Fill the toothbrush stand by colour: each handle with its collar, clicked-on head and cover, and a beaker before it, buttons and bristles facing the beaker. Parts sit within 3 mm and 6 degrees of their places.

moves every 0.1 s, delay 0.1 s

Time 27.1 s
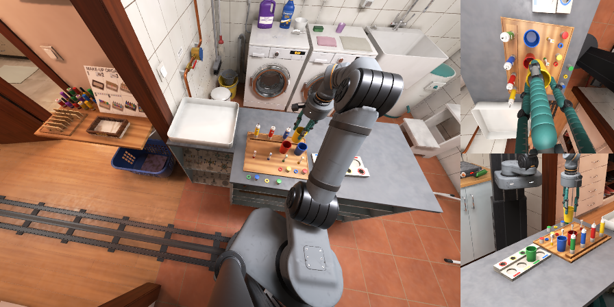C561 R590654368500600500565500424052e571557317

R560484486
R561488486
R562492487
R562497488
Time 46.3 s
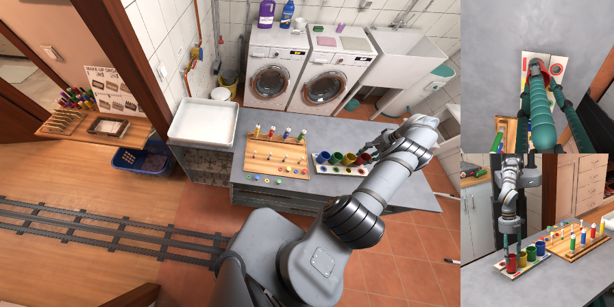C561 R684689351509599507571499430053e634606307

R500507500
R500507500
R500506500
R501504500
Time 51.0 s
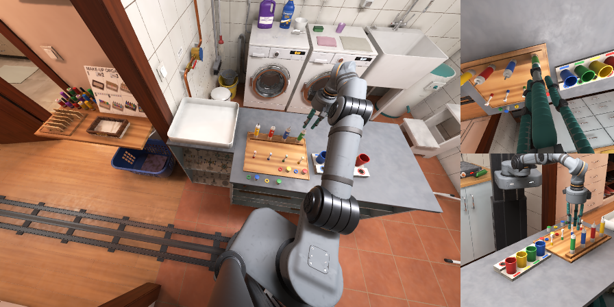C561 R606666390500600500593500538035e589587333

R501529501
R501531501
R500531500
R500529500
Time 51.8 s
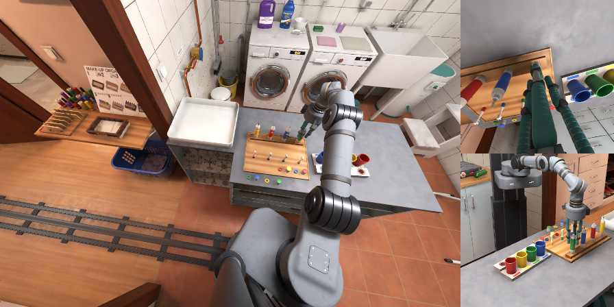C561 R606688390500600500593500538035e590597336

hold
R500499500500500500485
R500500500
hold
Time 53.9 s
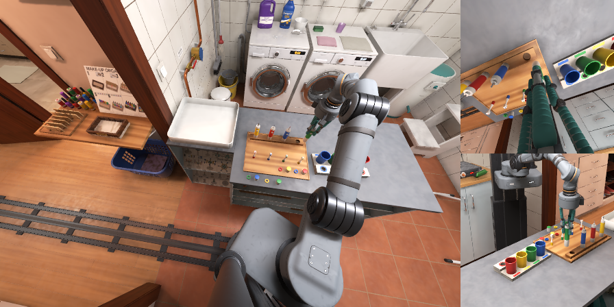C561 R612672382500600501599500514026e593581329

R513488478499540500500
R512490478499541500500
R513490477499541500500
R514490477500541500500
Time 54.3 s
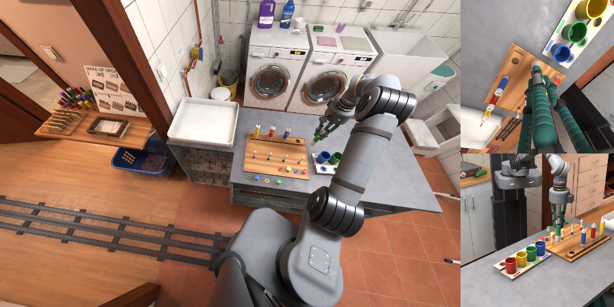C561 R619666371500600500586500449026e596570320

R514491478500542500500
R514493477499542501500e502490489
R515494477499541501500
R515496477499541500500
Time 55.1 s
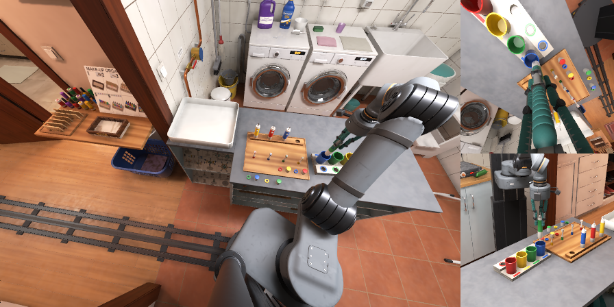C561 R633663352499600501479500402026e600562310

R518507481499541499500
R518511482500541499500
R520516482500541500500
R522521483500538500500
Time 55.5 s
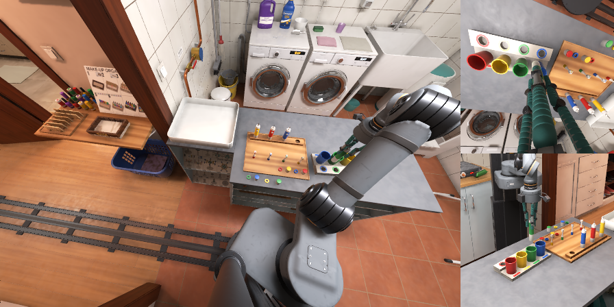C561 R640666345500600500432500427026e603563308

R521524488500528500500
R517525492500516499500
R513519495500507499500
R508513497
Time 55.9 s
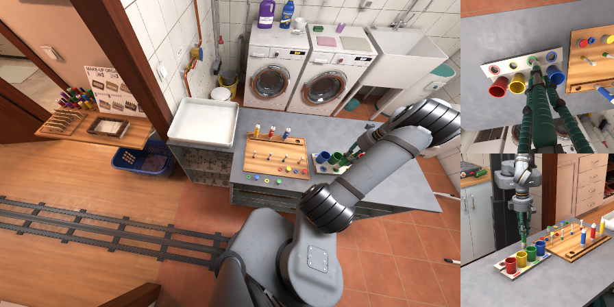C561 R649678340500600500410500456026e611571307

R504506499
hold
R500499500
hold
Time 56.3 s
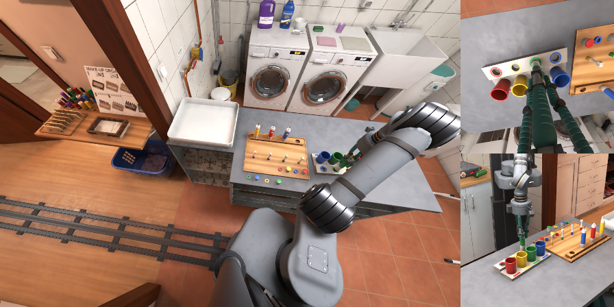C561 R650679339500600500410500456026e612572307

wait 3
R500500500
R501502500
R501504500
R500505500
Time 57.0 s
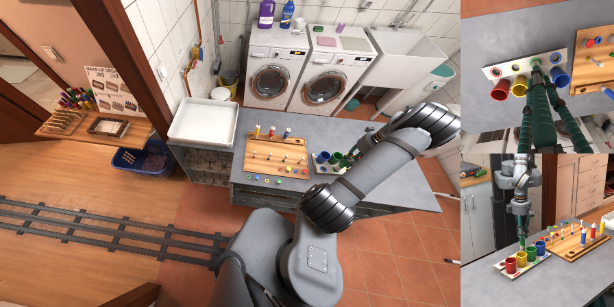C561 R650680339500600500410500456026e612572308

R500505500
R500505500
R500505500
R500505500
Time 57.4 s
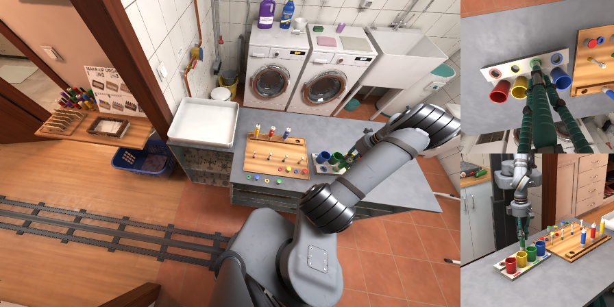C561 R650682339500600500410500456026e613574308

R500505500
R500505500
R500505500
R500505500
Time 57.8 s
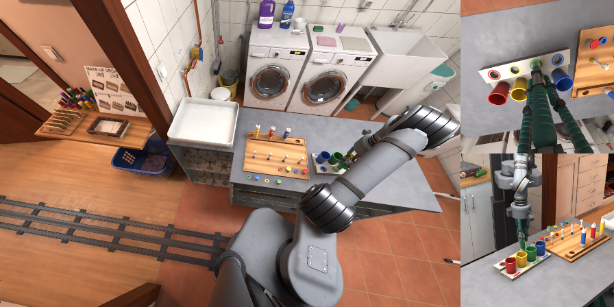C561 R650685339500600500410500456026e613575308

R500505500
R500504500
R500504500
R500503500
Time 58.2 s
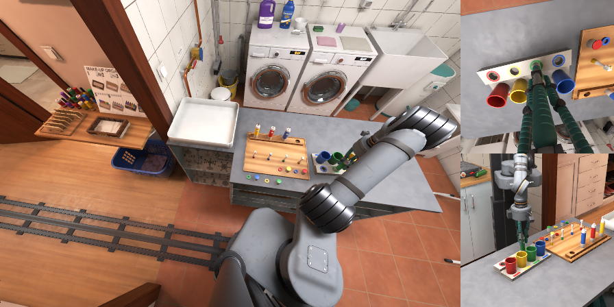C561 R650687339500600500410500456026e614576309

R500502500
hold
hold
hold
R500500500500500500510
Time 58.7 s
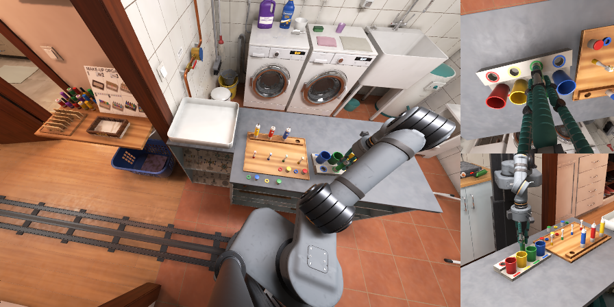C561 R650688339500600500410500456026e614577309

R500500500500500500506
hold
hold
hold
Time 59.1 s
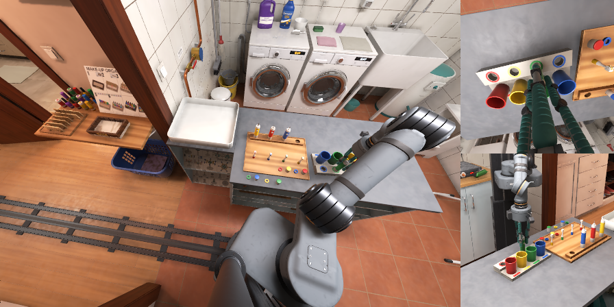C561 R650688339500600500410500456032e614577309

hold
R500489500
R499477500
R499466500
R499462500
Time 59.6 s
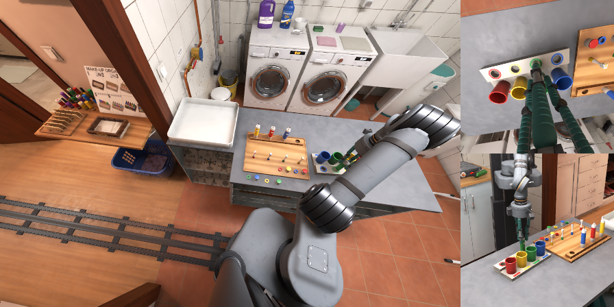C561 R650679339500600500410500456032e612572307

R497464501
R491470504499499501500
R475475513499493501500
R460479522500486500500
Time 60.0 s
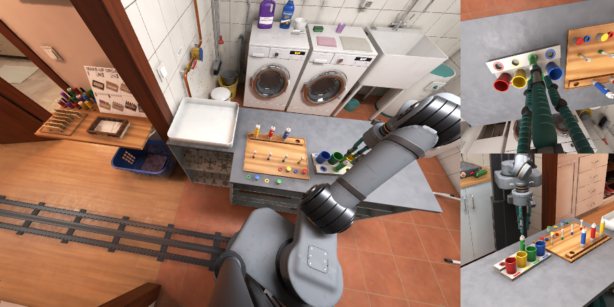C561 R647666341500600500411500454032e608566306

R453484525500475500500
R453489525499466500500
R457494523499461500500
R460498522500459501500
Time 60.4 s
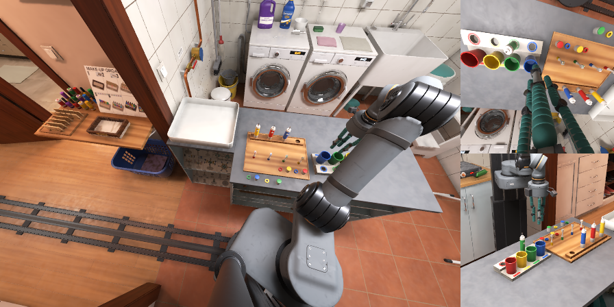C561 R625660352501600500443500418032e593559310

R460499522500459501500
R461499521500459501503
R461500522500459500500
R461501522500459500500
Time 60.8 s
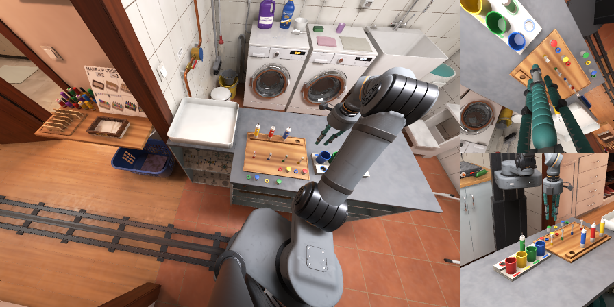C561 R610659360500600500494500400035e586558313

R460502522500458501500
R460502522500458501500
R461503522500459501500
R461503522500459501500
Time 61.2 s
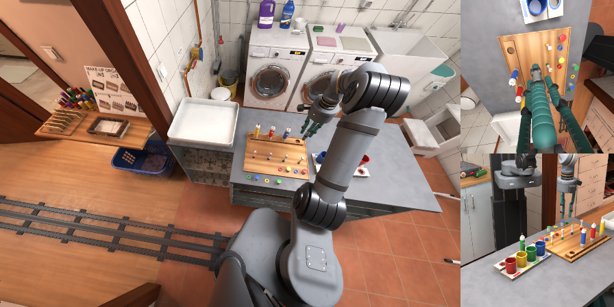C561 R593660370500600499554499416035e577560318

R461503522501459500500
R460504522501459500500
R460504523500458501500
R461505523500458501500
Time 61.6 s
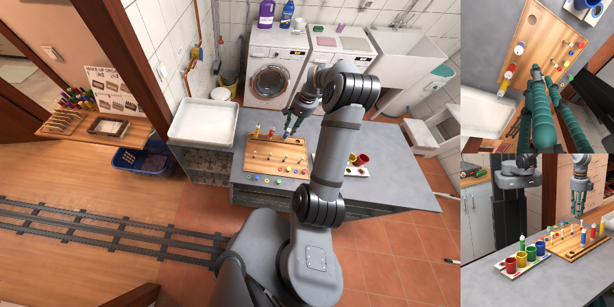C561 R576662379500600500593499462035e569563324

R460506524501459500500
R456505524501460500500
R454505525500467500500
R456506526500476501500
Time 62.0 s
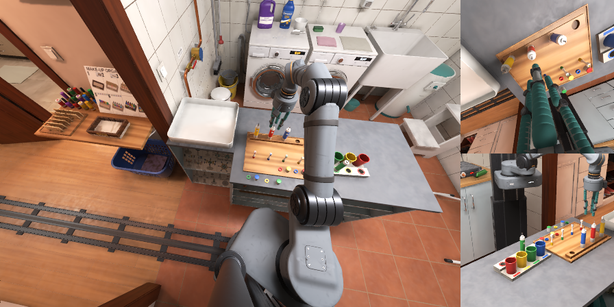C561 R557664389501600500598500522035e559571331

R462506523501487501500
R470504518501495500500
R479501513
R486501509
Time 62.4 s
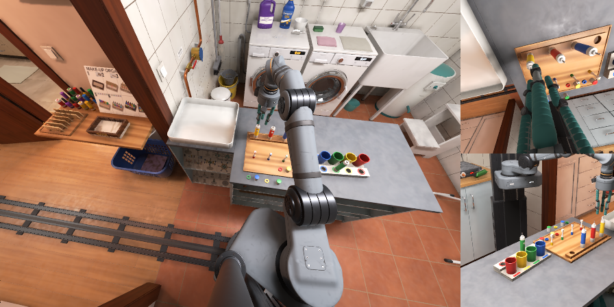C561 R542666397500600499592500538035e549584338

R494501505
hold
hold
hold
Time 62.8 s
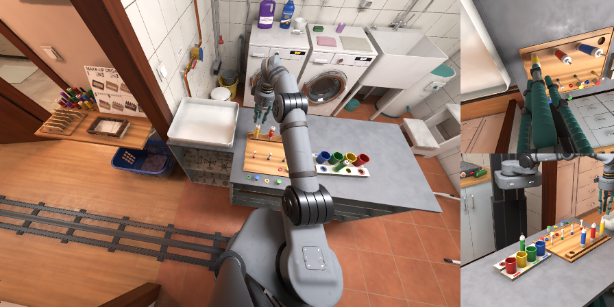C561 R539666399500600500592500538035e546589340

hold
hold
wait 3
R500510500
R501521501
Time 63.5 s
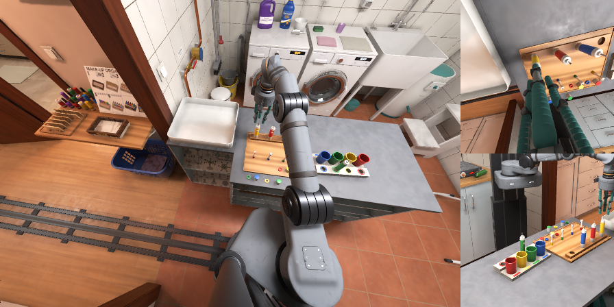C561 R539666399500600500592500538035e546588340

R501528501
R500531501
R500531501
R500529501
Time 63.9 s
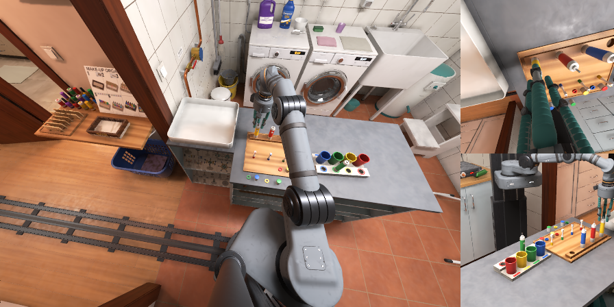C561 R539679399500600499592500538035e546592341

R500522501
R500515500
R500507500
hold
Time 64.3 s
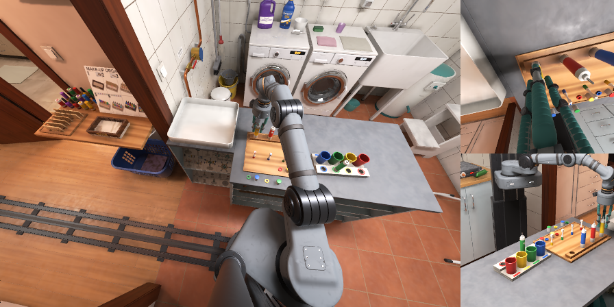C561 R540688399500600500592500538035e546597342

hold
R500500500500500500485
hold
hold
hold
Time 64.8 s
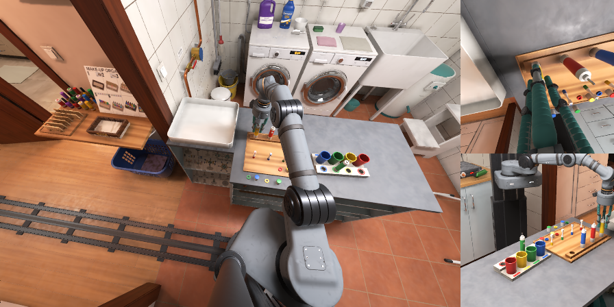C561 R540688399500600500593500538030e547597343

hold
hold
R500500500500500500494
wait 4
R500489500
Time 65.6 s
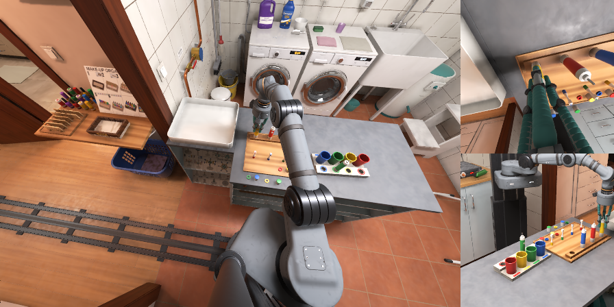C561 R540688399500600500592500538025e546597343

R501478499
R508472491
R518472480500502500500
R531471468500509501500
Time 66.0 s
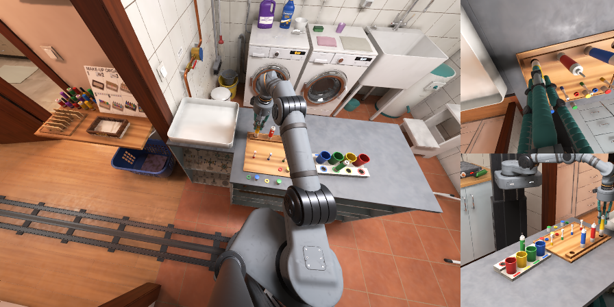C561 R541680398500600500592500538025e548591341

R540471460499517501500
R544474456498527500500
R545478457498536500500
R545482460498541500500
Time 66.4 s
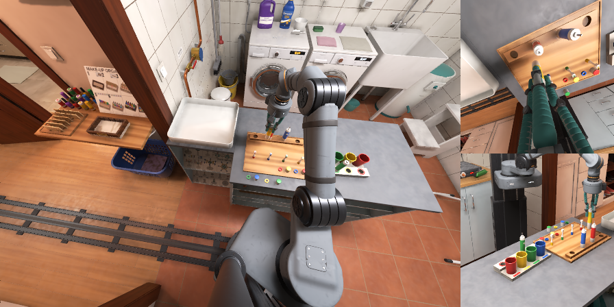C561 R556668383500600501599500515025e559568329

R546484462498543500500
R547487463498543500500
R548489463499543500500
R548490464499544500500e520486476
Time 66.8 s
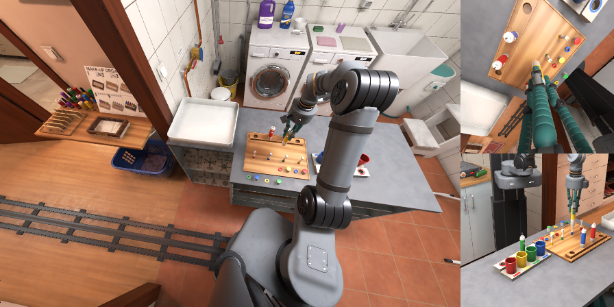C561 R576661367500600501589500454025e570556316

R549492465499544500500
R549494466499543500500
R551496467499543500500
R552498469499543500500
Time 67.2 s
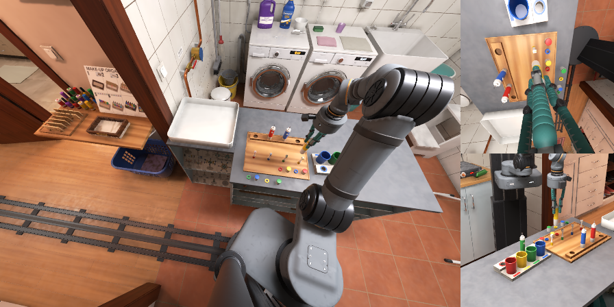C561 R598657352500600501543501410025e580550305

R552499471499543500500
R552502472499543500500
R554504474499543499500
R555507476500542499500
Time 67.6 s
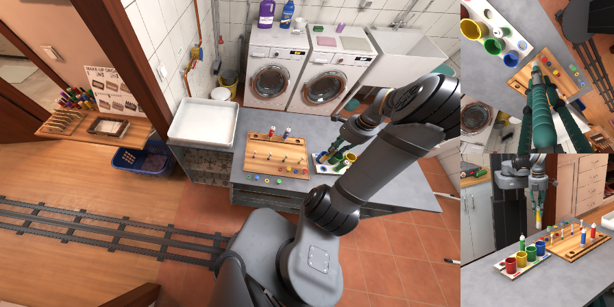C561 R620657339499600500480500402025e591550299

R556510479500542499500
R558515484500540499500
R560520490500535499500
R555526500500526499500
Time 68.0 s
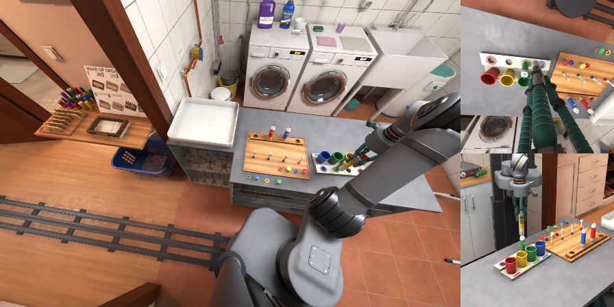C561 R645662331499600500426499432025e607557297

R546529510500516499500
R532527518501508498500
R520523520
R511516518
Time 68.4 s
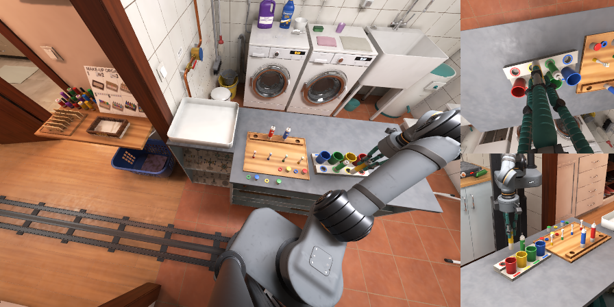C561 R665675334499600499410499457025e624576302

R505510514
R502505508
R500501503
hold
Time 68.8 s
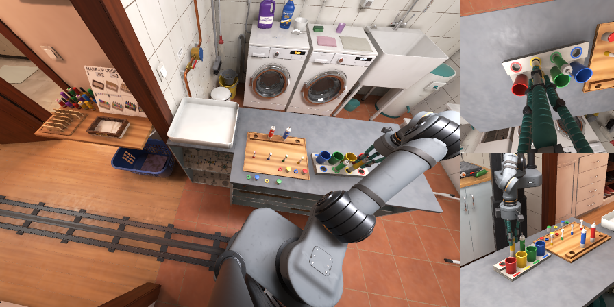C561 R668679338500600500410500456025e626580304

hold
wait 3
R499500500
R499501500
R499502499
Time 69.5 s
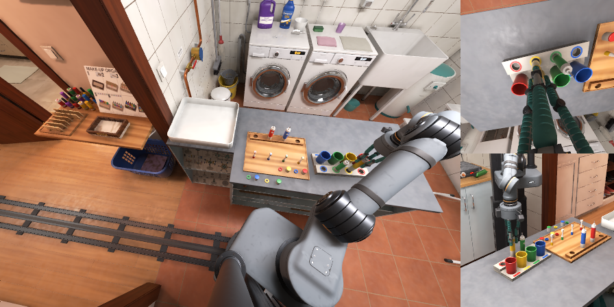C561 R668679339500600500410500456025e626580304

R499503499
R499504500
R500505500
R500505500
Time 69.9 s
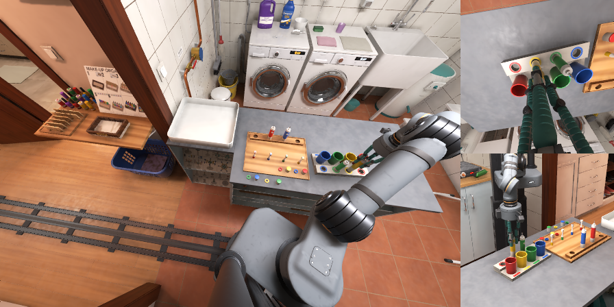C561 R667680338500600500410500456025e626580305

R500505500
R500505500
R500505500
R500505500
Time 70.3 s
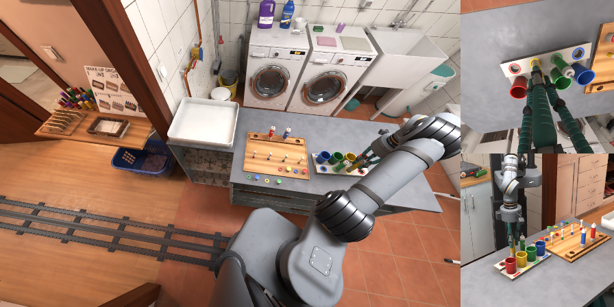C561 R667683338500600500410500456025e626581305

R500505500
R500505500
R500504500
R500505500
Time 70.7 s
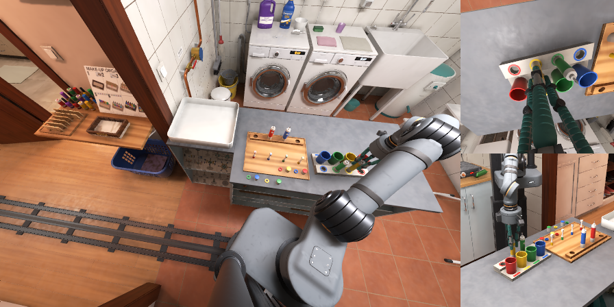C561 R667685338500600500410500456025e627583305

R500505500
R500504500
R500503500
R499502500
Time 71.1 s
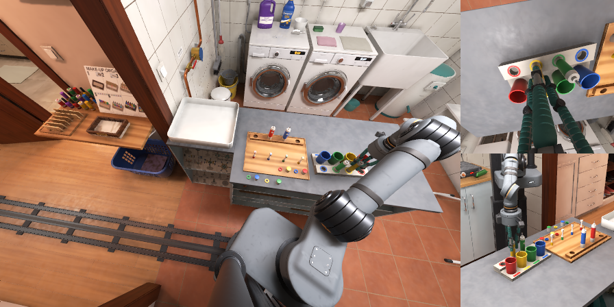C561 R667687338500600500410500456025e627584306

hold
hold
R500501500500500501510
R500501500500500501507
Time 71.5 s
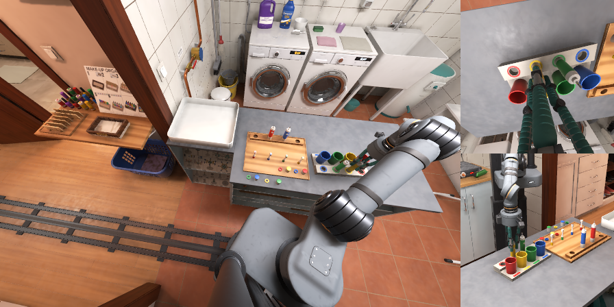C561 R667687338501600500410501456025e627584306

hold
hold
hold
hold
R500489500
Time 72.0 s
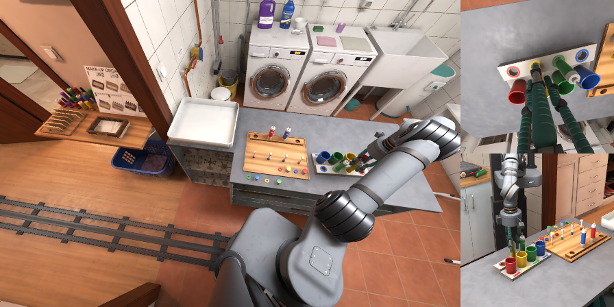C561 R667688338500600500410500456032e627584306

R500477500
R500466500
R499461500
R496463502
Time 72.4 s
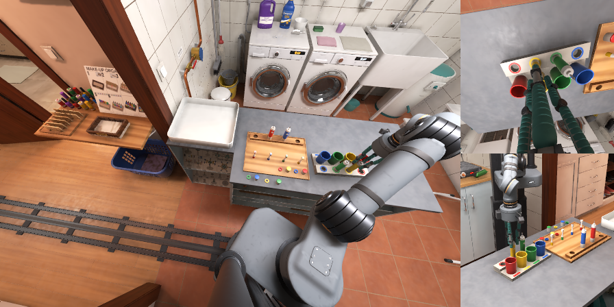C561 R667677339500600501410500456032e625577304

R490469505499499500500
R475476513499493500500
R460482521500484500500
R454487524500474500500
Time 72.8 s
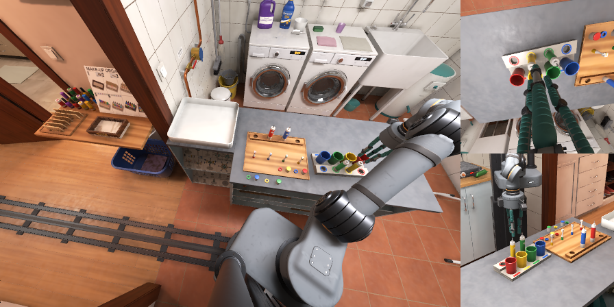C561 R662665341500600500412500452032e619571304

R456491523499466500500
R459495521499461501500
R461497520499459501500
R462498519500459501500
